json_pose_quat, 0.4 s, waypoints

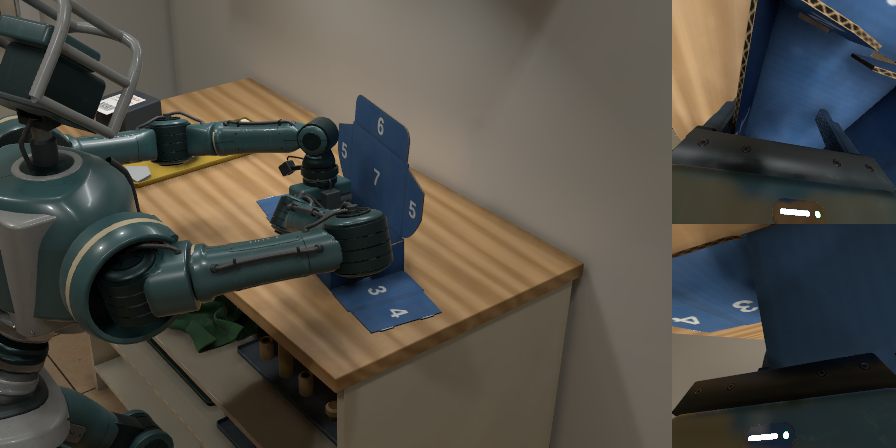R 546 -130 44, 78 -11 -62, 15 99 1, 2. L 521 7 19, -7 -14 -99, 100 -2 -7, 95. Base. Camera -379 -1295 964, 51 71 -50, 81 -58 0
{"right": {"position": [0.546, -0.130, 0.044], "rotation": [0.437, 0.071, 0.896, -0.029], "gripper": 0.002}, "left": {"position": [0.521, 0.007, 0.019], "rotation": [0.026, 0.709, 0.700, -0.075], "gripper": 0.095}, "base": [0.000, 0.000, 0.000]}

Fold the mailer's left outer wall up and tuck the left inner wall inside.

{"right": {"position": [0.539, -0.128, 0.026], "rotation": [0.430, 0.021, 0.902, -0.012], "gripper": 0.000}, "left": {"position": [0.503, 0.006, 0.011], "rotation": [0.015, 0.671, 0.737, -0.081], "gripper": 0.092}}
